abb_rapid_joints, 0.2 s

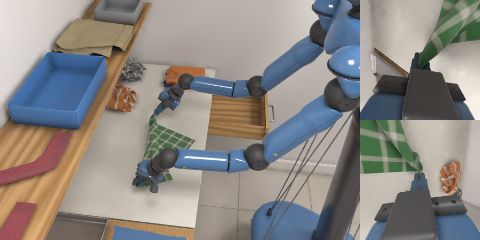R joints 4 32 61 6 -57 -89, 758 -238 828, 60 5 -80, 80 -12 59, 2. L joints 5 34 59 13 -58 -96, 759 232 829, 58 -14 -80, -81 -8 -58, 6. Torso joints 646. Base. Camera 459 1408 2083, 9 -78 -62, -99 -13 2
T_ROB_R: MoveAbsJ [3.6,32.4,61.0,6.0,-56.8,-89.5], vmax, fine, tool0;
T_ROB_R: g_MoveTo 2.3;
T_ROB_L: MoveAbsJ [5.1,33.7,59.2,13.2,-58.3,-96.3], vmax, fine, tool0;
T_ROB_L: g_MoveTo 6.2;
Set_torso [646.3];
Set_base [0.0,0.0,0.0];

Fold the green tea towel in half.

T_ROB_R: MoveAbsJ [3.6,36.3,51.9,6.7,-52.2,-90.8], vmax, fine, tool0;
T_ROB_R: g_MoveTo 0.0;
T_ROB_L: MoveAbsJ [4.7,37.6,50.1,12.8,-53.5,-96.6], vmax, fine, tool0;
T_ROB_L: g_MoveTo 0.0;
Set_base [0.0,0.2,0.0];
